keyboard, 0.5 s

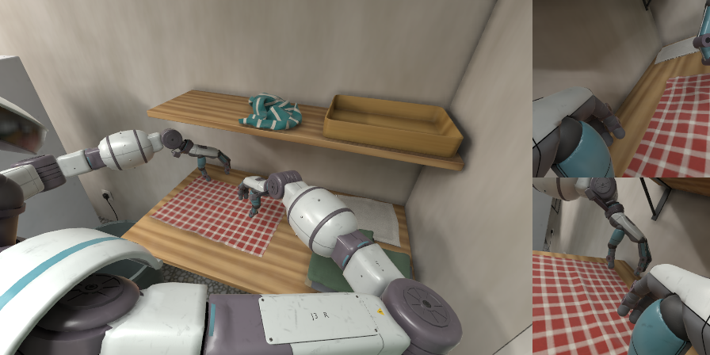R -58 631 727, -26 96 12, -43 -22 88, 68, tips 21 14 153, 30 102 154, 6 103 154. L -211 649 956, 27 96 -4, -90 24 -35, 68, tips 21 -14 153, 30 -102 155, 5 -103 154. Base. Camera 1504, 1 57 82, 100 -2 0

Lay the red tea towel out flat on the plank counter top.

R> a52 f14 s25 q14 l6 L> d37 f12 s11 i3 e15 j5
